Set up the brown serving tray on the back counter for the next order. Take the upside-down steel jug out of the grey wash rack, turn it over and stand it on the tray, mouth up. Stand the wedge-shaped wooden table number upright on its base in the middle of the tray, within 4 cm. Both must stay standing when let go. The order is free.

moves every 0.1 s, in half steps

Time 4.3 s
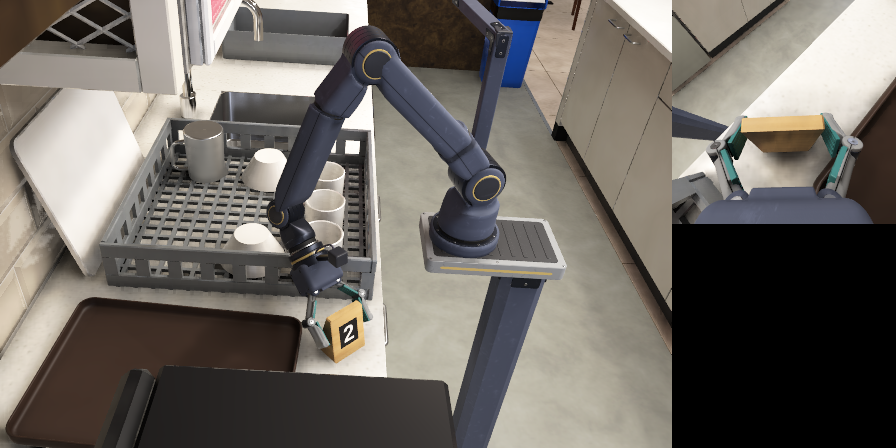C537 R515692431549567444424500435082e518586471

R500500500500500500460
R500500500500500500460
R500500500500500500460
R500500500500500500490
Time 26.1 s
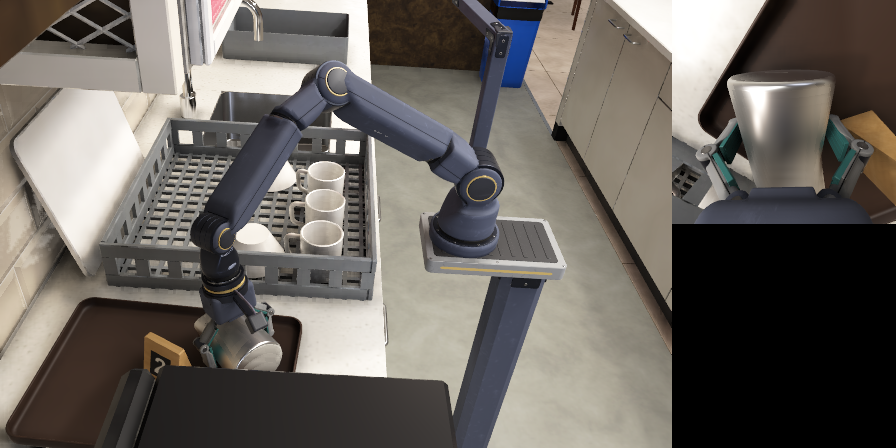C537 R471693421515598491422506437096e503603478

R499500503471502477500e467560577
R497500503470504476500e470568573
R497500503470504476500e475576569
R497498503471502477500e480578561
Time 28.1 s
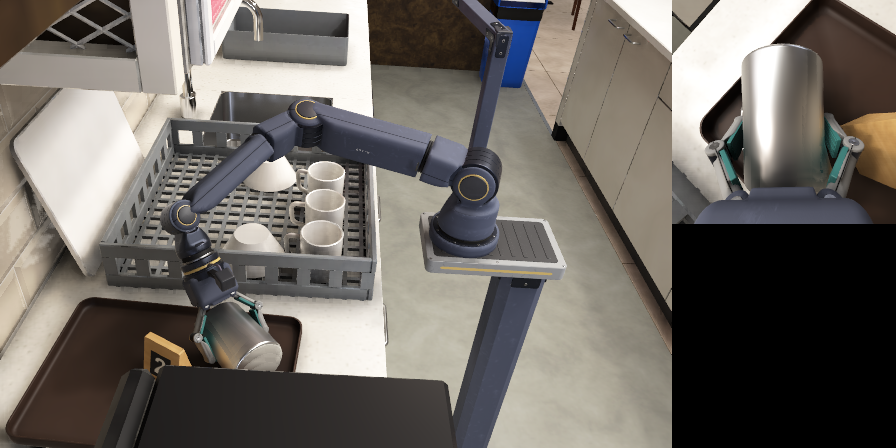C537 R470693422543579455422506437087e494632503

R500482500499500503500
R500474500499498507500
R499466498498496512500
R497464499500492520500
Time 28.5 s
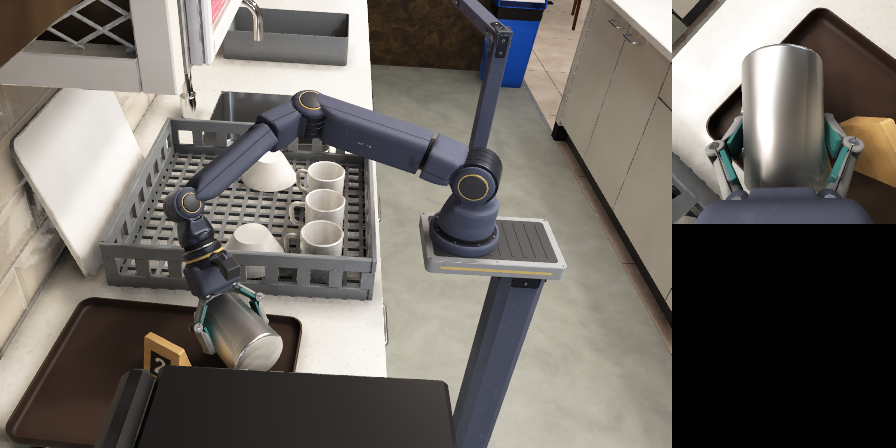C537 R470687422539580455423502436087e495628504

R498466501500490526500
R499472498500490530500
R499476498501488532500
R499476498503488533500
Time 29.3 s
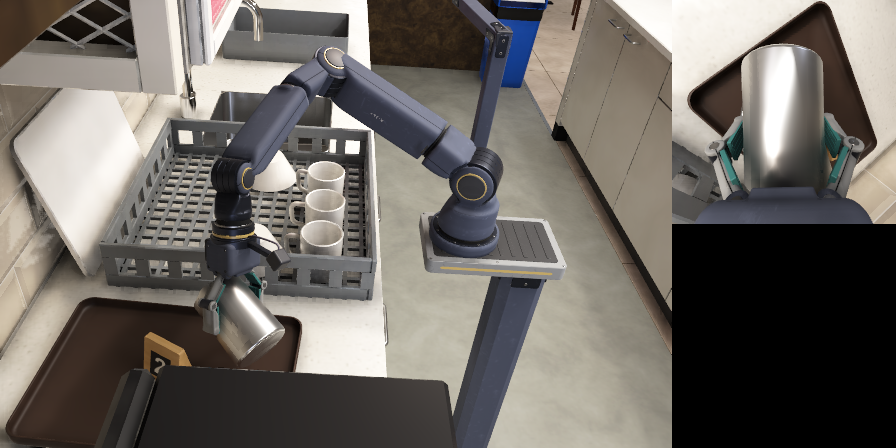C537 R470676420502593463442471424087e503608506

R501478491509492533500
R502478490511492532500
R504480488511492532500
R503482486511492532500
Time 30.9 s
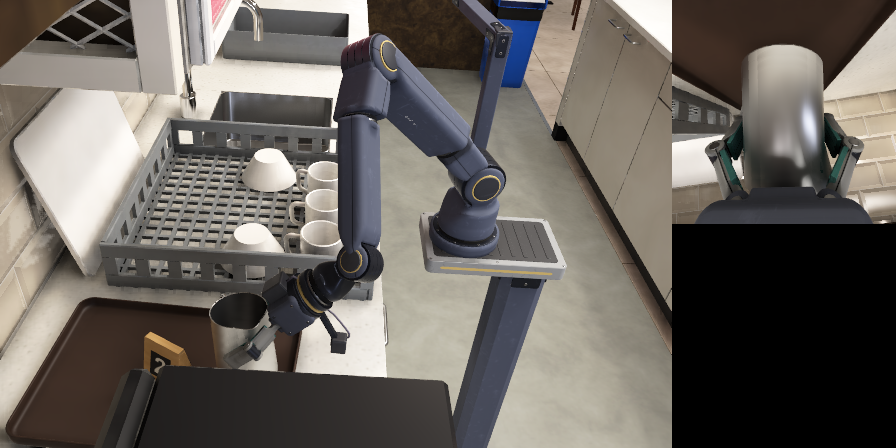C537 R473673406424565498494491401087e518588466

R502514495520496516500
R499510498513496510500
R500506500509498505500
R500504500505498502500
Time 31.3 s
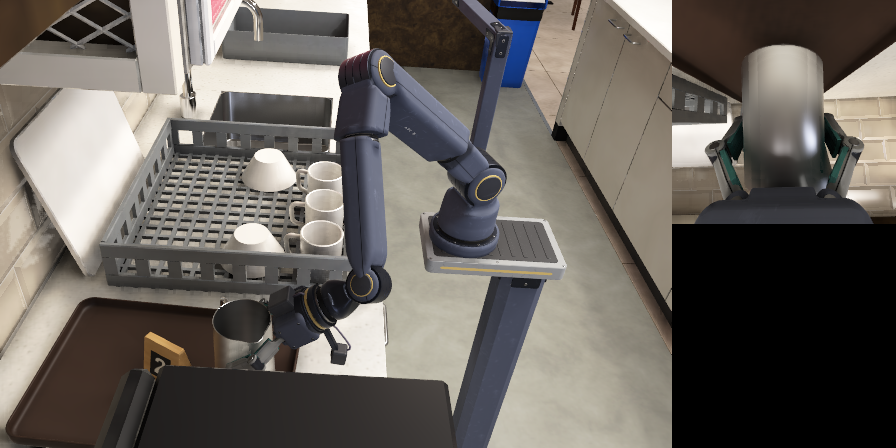C537 R473675406420559502497500400087e517591460

R500500500
R501500502500500500500
hold
R500500500
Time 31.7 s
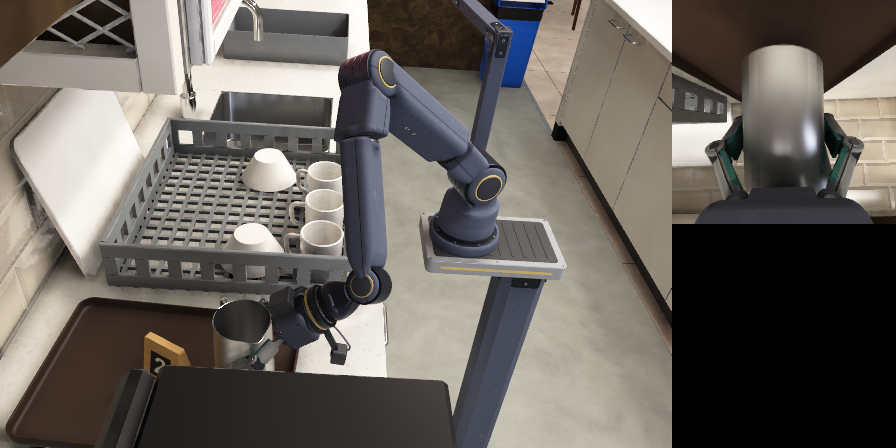C537 R473675406419559502497500400087e517591460

R500506500
R500514500
R502524499
R502530499
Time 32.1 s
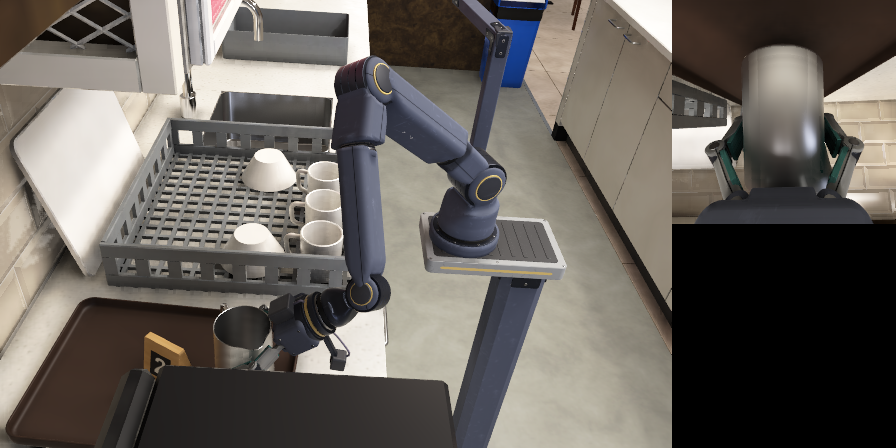C537 R473679406419559502497500400087e515593458

R500532500
R500528500e484524492
R500518500
R500510500500500500510
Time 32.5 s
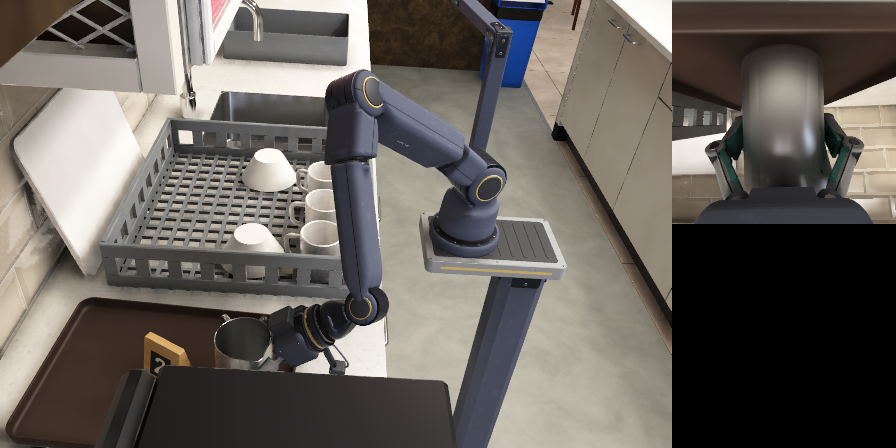C537 R473684406419559502497500400087e512597456

hold
hold
hold
hold
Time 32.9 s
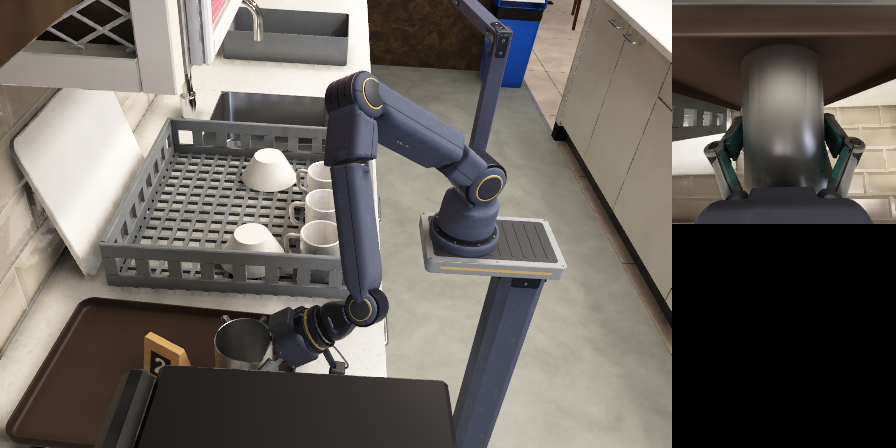C537 R473685406419559502497500400091e512598456

hold
hold
R500502500
hold
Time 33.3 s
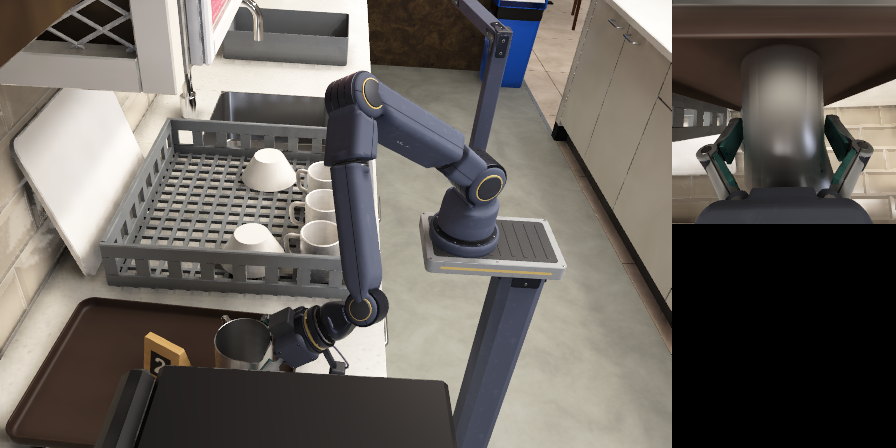C537 R473685406419559502497500400096e512598456

R500500500
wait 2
R508494499
R517488499
R532478499
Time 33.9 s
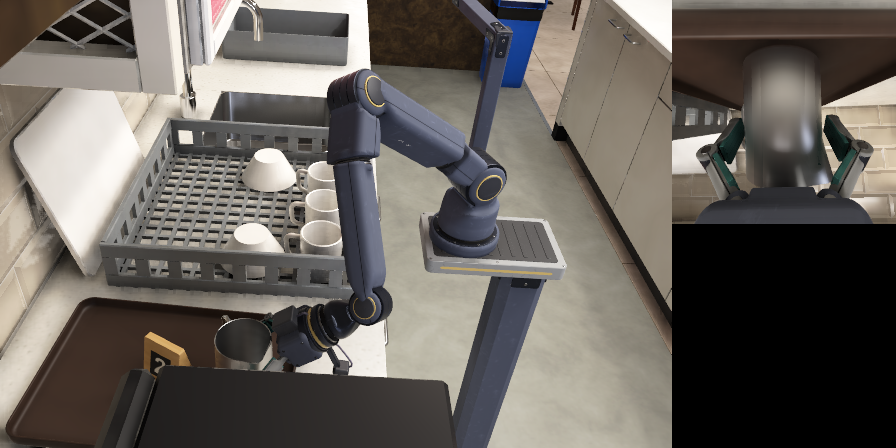C537 R475683406419559502497500400096e513596456

R545466498
R556454498
R562446498
R559434497
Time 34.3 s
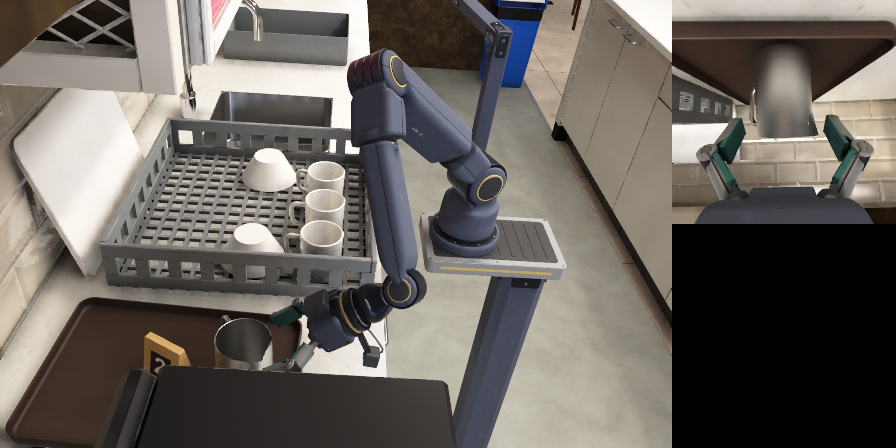C537 R487674406419559502497500400096e521588457

R553424497e545454520
R545424498
R532430499
R519448499
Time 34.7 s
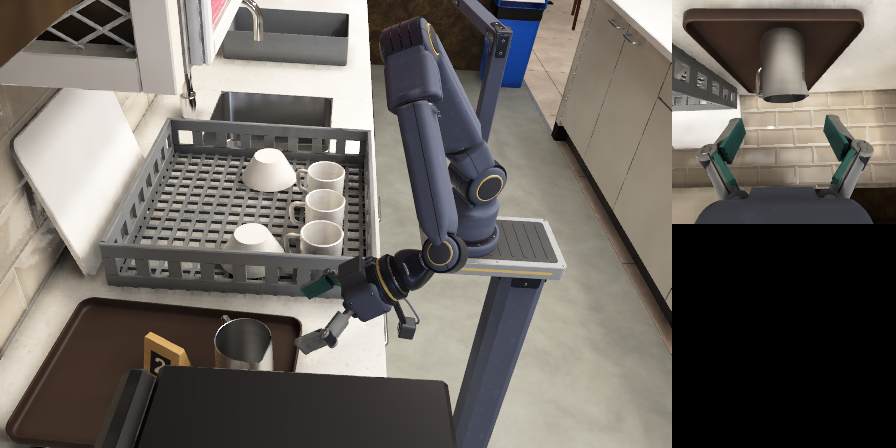C537 R497659405419559502498500400096e532578462

R508466499
R502482499
hold
R500500500
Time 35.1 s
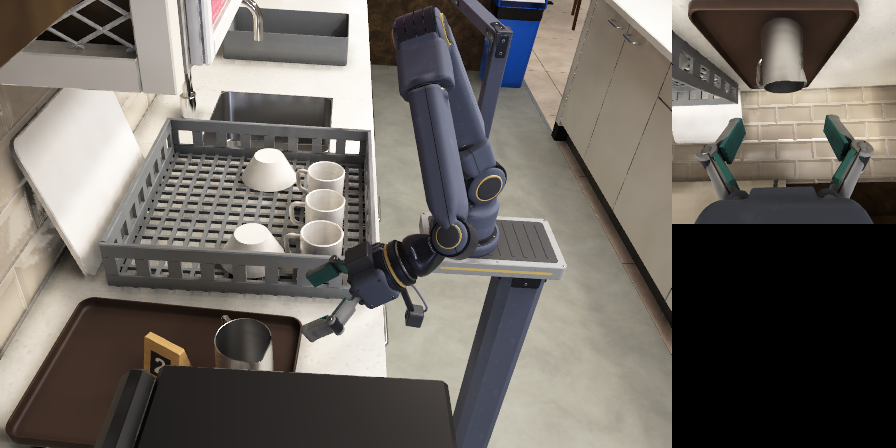C537 R498653405419559502497500400096e535576464

hold
hold
hold
hold
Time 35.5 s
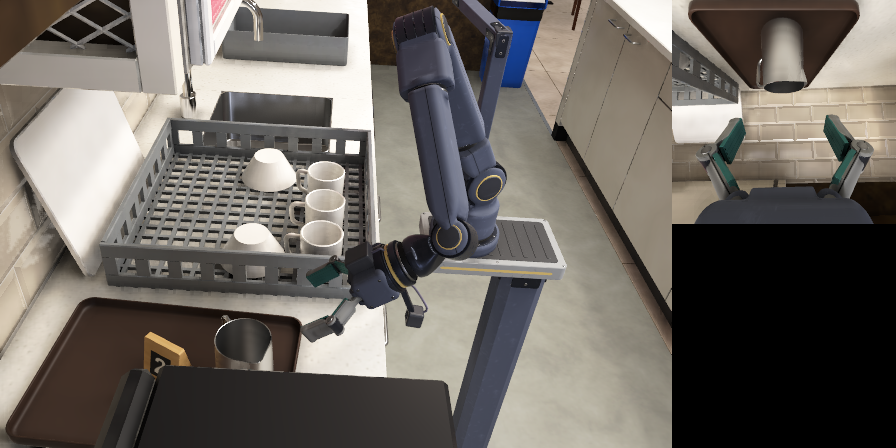C537 R498653405419559502497500400096e534576464

hold
hold
hold
hold
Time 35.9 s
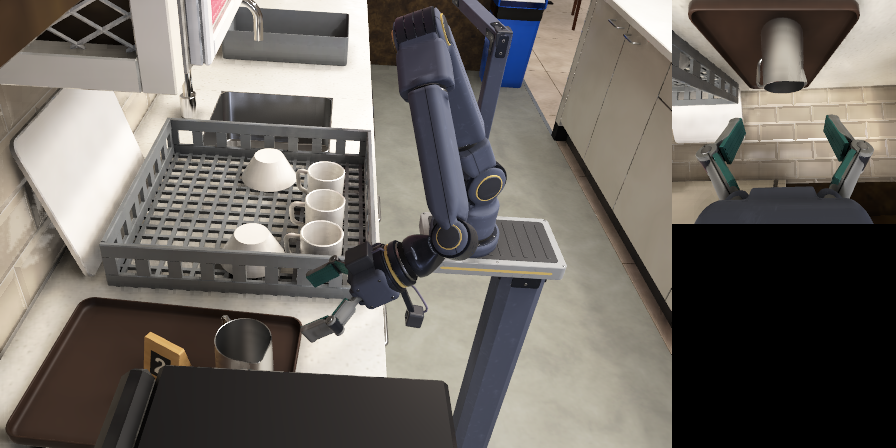C537 R498653405419559502497500400096e534576464

done
